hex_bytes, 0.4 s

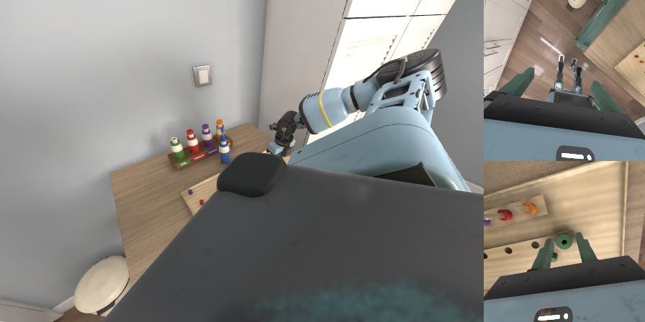R 151 507 559, -8 99 11, 81 0 58, 44. L -318 147 -53, 0 100 0, 50 0 87, 110. Base. Head -60 42. Camera 1421, 0 67 74, 100 0 0

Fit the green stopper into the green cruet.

8007FE8047F37F87FEFFF800800800800800800000800800800800800
